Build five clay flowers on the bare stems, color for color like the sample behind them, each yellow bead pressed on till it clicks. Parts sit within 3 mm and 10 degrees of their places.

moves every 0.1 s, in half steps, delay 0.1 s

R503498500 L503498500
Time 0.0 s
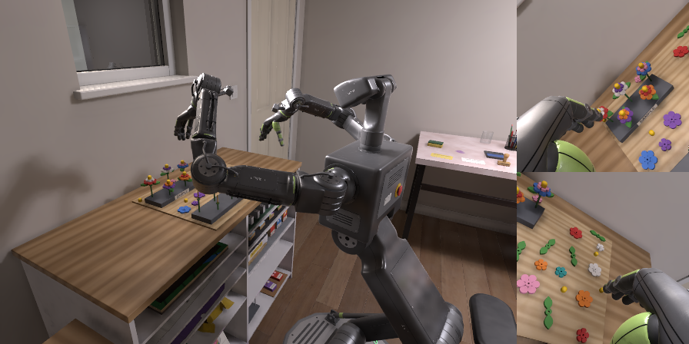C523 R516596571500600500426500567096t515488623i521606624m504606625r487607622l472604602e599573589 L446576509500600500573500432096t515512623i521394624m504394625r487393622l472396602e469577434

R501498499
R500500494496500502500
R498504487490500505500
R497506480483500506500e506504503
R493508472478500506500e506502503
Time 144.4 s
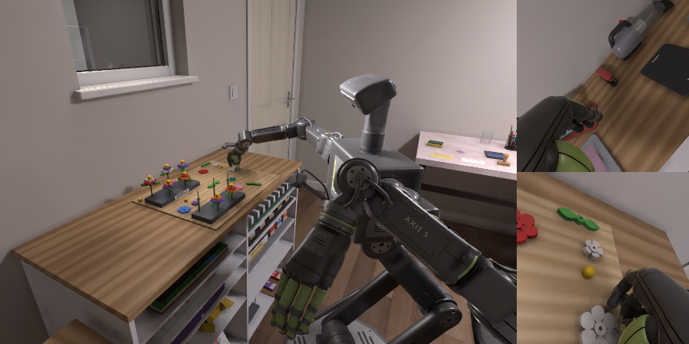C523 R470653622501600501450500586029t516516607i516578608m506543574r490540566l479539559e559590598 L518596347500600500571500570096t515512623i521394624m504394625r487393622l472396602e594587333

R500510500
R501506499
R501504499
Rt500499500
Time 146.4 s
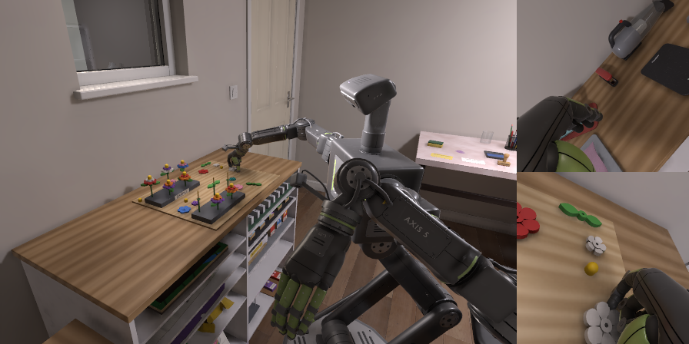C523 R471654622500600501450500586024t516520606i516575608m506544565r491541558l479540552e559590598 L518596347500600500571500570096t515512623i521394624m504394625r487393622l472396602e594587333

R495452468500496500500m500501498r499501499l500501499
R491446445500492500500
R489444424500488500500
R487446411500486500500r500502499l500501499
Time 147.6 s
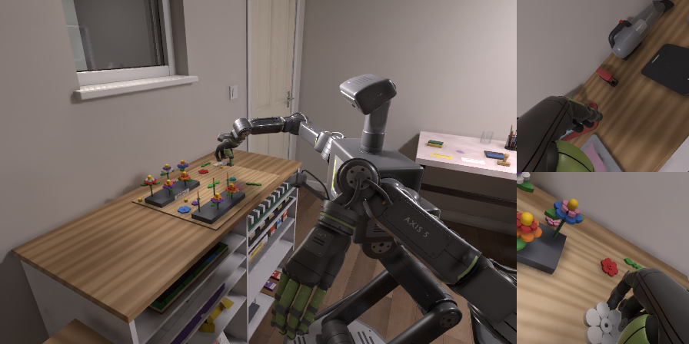C523 R463626572500600501428499569025t516520606i516575608m506545563r490543556l478542550e549584595 L518596347500600500571500570096t515512623i521394624m504394625r487393622l472396602e594587333

R487470400499482501500
R487472400499482501500
R488476398500484500500
R487480400500484500500
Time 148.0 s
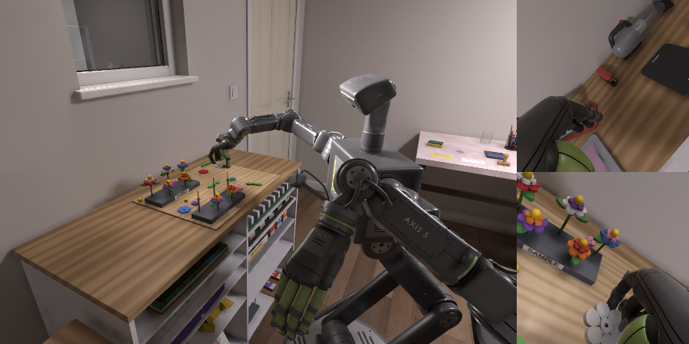C523 R460620550498600501420498560025t516520606i516575608m506545563r490543556l478542550e538579589 L518596347500600500571500570096t515512623i521394624m504394625r487393622l472396602e594587333

R487486403499484499500e448476459
R489496418497486500500e458478463
R492504438499490501500
R496512466500494500500
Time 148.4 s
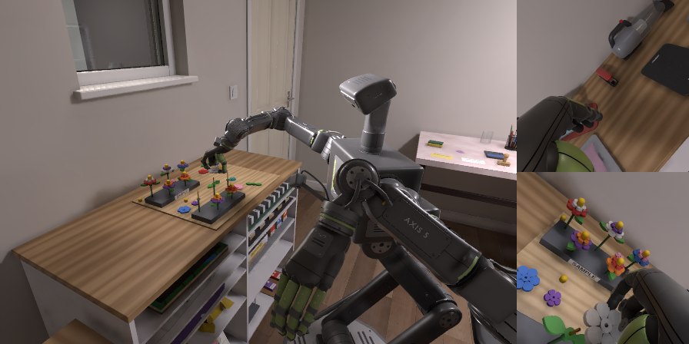C523 R457618531499600501414498551025t516520606i516575608m506545563r490543556l478542550e527574581 L518596346500600500571500570096t515512623i521394624m504394625r487393622l472396602e594586333

R501514487500496500500
R501510499
hold
hold
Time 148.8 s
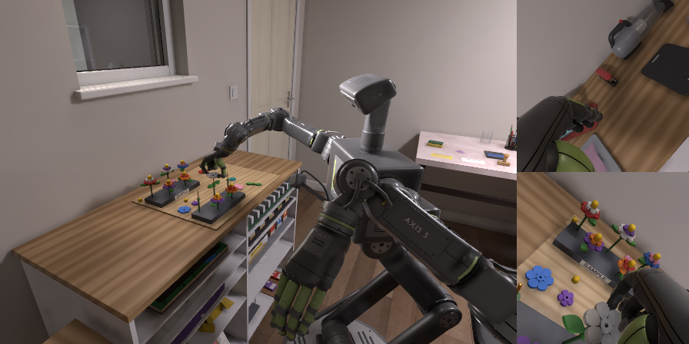C523 R457621527498600501413498549025t516520606i516575608m506545563r490543556l478542550e524574578 L518596346500600500571500570096t515512623i521394624m504394625r487393622l472396602e594586333

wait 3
R502498504
hold
R503498503
hold
hold
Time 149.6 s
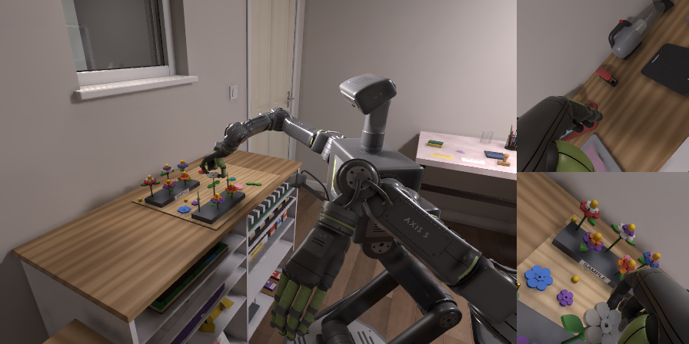C523 R457621528498600501413498549025t516520606i516575608m506545563r490543556l478542550e524574579 L518596346500600500571500570096t515512623i521394624m504394625r487393622l472396602e594586333

R501500501499500501500
R501502501499500504500
R501504501
R501504501
R501506501
